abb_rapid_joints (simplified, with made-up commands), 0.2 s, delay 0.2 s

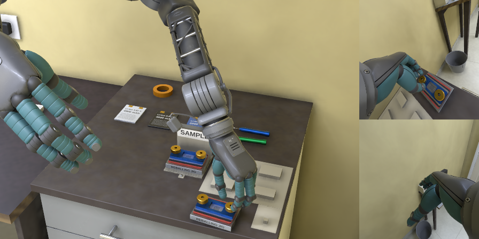R joints 89 41 -74 121 -139 86 -56, 571 -60 1243, 46 52 -72, 81 -58 10, 96, tips 15 -12 123, 21 106 124, 4 106 125, -13 107 122. L joints 52 67 -79 104 43 -41 44, 537 315 858, -1 0 -100, -98 18 1, 26, tips 15 -26 124, 24 -67 126, 6 -67 125, -10 -40 66. Torso joints 400. Base. Camera 966 -362 1547, -54 65 -53, 77 64 -1
T_ROB_R: MoveAbsJ [89.2,41.2,-74.0,120.6,-138.8,85.5,-55.7], v10, fine, tool0;
T_ROB_R: g_MoveTo 96.0;
T_ROB_R: Set_thumb [14.9,-12.0,123.1];
T_ROB_R: Set_index [21.1,105.6,124.2];
T_ROB_R: Set_middle [3.9,106.3,125.3];
T_ROB_R: Set_ring [-12.5,106.7,121.6];
T_ROB_L: MoveAbsJ [52.1,66.7,-79.0,103.9,43.3,-40.5,44.4], v10, fine, tool0;
T_ROB_L: g_MoveTo 25.8;
T_ROB_L: Set_thumb [15.1,-26.3,124.0];
T_ROB_L: Set_index [23.7,-67.0,125.5];
T_ROB_L: Set_middle [6.3,-67.2,125.3];
T_ROB_L: Set_ring [-9.8,-40.2,66.0];
Set_torso [399.6];
Set_base [0.0,0.0,0.0];

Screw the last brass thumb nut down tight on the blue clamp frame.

T_ROB_R: MoveAbsJ [89.1,41.2,-74.1,120.6,-138.9,85.5,-55.7], v10, fine, tool0;
T_ROB_L: MoveAbsJ [47.6,56.4,-72.9,104.9,25.2,-75.8,91.9], v300, fine, tool0;
T_ROB_L: g_MoveTo 26.0;
T_ROB_L: Set_thumb [15.2,-26.4,124.1];
T_ROB_L: Set_index [23.6,-67.2,125.6];
T_ROB_L: Set_middle [6.2,-67.9,125.2];
T_ROB_L: Set_ring [-9.8,-39.8,66.1];
Set_base [0.0,-0.1,0.0];
